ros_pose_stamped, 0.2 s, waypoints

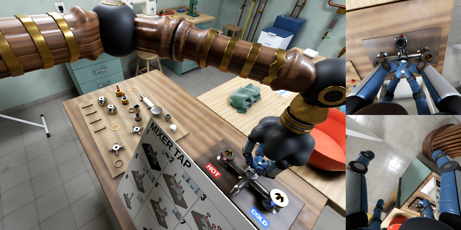R 557 -416 323, 0 0 -100, 0 100 0, 195, tips 0 -110 179, 109 0 179, 0 109 179, -109 0 179. L 777 138 140, 0 -1 -100, 77 -64 0, 3, tips 0 11 178, 12 0 179, 0 -12 179, -11 0 179. Base. Camera 439 43 569, 32 62 -71, 91 -41 4
right_pose: {position: {x: 0.5574, y: -0.4158, z: 0.3228}, orientation: {x: 0.000, y: -1.000, z: 0.001, w: 0.001}}
right_gripper: {position: 0.1954}
right_thumb: {thumb_x: 0.0000, thumb_y: -0.1096, thumb_z: 0.1789}
right_index: {index_x: 0.1094, index_y: 0.0000, index_z: 0.1790}
right_middle: {middle_x: 0.0000, middle_y: 0.1094, middle_z: 0.1790}
right_ring: {ring_x: -0.1094, ring_y: 0.0000, ring_z: 0.1790}
left_pose: {position: {x: 0.7771, y: 0.1377, z: 0.1397}, orientation: {x: 0.905, y: 0.425, z: -0.002, w: 0.002}}
left_gripper: {position: 0.0033}
left_thumb: {thumb_x: 0.0000, thumb_y: 0.0112, thumb_z: 0.1783}
left_index: {index_x: 0.0119, index_y: 0.0004, index_z: 0.1789}
left_middle: {middle_x: -0.0002, middle_y: -0.0117, middle_z: 0.1788}
left_ring: {ring_x: -0.0107, ring_y: 0.0004, ring_z: 0.1787}
base: {forward: 0.0000, left: 0.0000, turn_left: 0.000}

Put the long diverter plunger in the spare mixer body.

left_pose: {position: {x: 0.7767, y: 0.1372, z: 0.1287}, orientation: {x: 0.905, y: 0.425, z: -0.001, w: 0.002}}
left_gripper: {position: 0.0000}
left_thumb: {thumb_x: 0.0000, thumb_y: 0.0038, thumb_z: 0.1741}
left_index: {index_x: -0.0003, index_y: 0.0004, index_z: 0.1717}
left_middle: {middle_x: -0.0002, middle_y: -0.0006, middle_z: 0.1727}
left_ring: {ring_x: 0.0014, ring_y: -0.0003, ring_z: 0.1716}
